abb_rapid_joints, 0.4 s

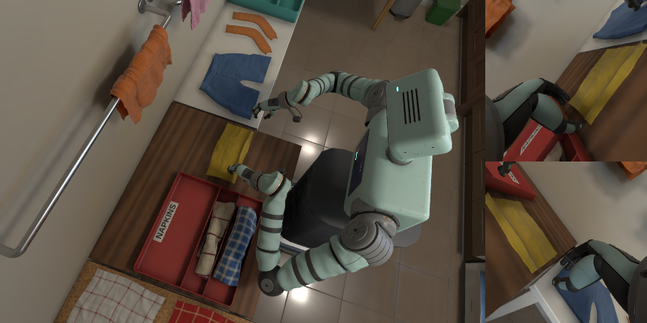R joints 31 45 -23 136 59 -104 75, 458 -167 92, 17 4 -98, 95 25 18, 25, tips 13 20 104, 18 58 106, 3 58 106. L joints 44 43 -40 134 53 -106 88, 461 99 87, 20 -6 -98, -94 25 -21, 44, tips 13 -11 104, 18 -68 105, 4 -68 105. Torso joints 202. Base. Camera 424 425 1024, 4 -38 -92, -95 -31 8
T_ROB_R: MoveAbsJ [31.4,45.5,-23.5,136.4,59.3,-104.3,74.6], vmax, fine, tool0;
T_ROB_R: g_MoveTo 25.0;
T_ROB_R: Set_thumb [12.8,20.3,104.3];
T_ROB_R: Set_index [17.8,58.2,105.5];
T_ROB_R: Set_middle [3.1,57.6,105.5];
T_ROB_L: MoveAbsJ [43.5,42.6,-40.4,133.6,53.0,-106.4,88.2], vmax, fine, tool0;
T_ROB_L: g_MoveTo 43.9;
T_ROB_L: Set_thumb [12.7,-11.2,104.2];
T_ROB_L: Set_index [17.8,-67.6,105.3];
T_ROB_L: Set_middle [3.6,-67.7,105.1];
Set_torso [202.0];
Set_base [0.0,0.0,0.0];

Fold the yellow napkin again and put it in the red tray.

T_ROB_R: MoveAbsJ [31.3,45.5,-23.4,136.4,59.2,-104.0,74.5], vmax, fine, tool0;
T_ROB_R: g_MoveTo 25.8;
T_ROB_R: Set_thumb [12.9,20.0,104.4];
T_ROB_L: MoveAbsJ [45.0,43.1,-40.9,131.9,54.3,-103.1,83.9], vmax, fine, tool0;
T_ROB_L: g_MoveTo 46.3;
T_ROB_L: Set_thumb [12.7,-9.2,104.2];
T_ROB_L: Set_index [17.8,-69.6,105.3];
T_ROB_L: Set_middle [3.6,-69.7,105.1];
